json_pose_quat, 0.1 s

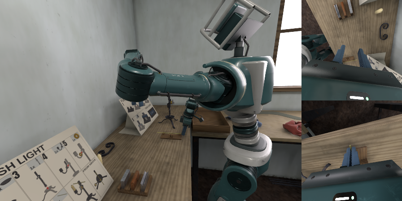R 326 -27 27, 22 11 -97, -47 88 0, 3. L 363 327 322, -1 0 -100, 100 0 -1, 40. Base. Camera -128 755 498, 66 -70 -25, -74 -67 -7
{"right": {"position": [0.326, -0.027, 0.027], "rotation": [0.121, -0.241, 0.962, 0.029], "gripper": 0.003}, "left": {"position": [0.363, 0.327, 0.322], "rotation": [0.003, -0.706, -0.708, 0.004], "gripper": 0.040}, "base": [0.000, 0.000, 0.000]}

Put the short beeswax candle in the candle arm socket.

{"right": {"position": [0.326, -0.027, 0.036], "gripper": 0.000}, "left": {"position": [0.371, 0.337, 0.312], "rotation": [0.011, -0.697, -0.717, -0.001], "gripper": 0.046}}
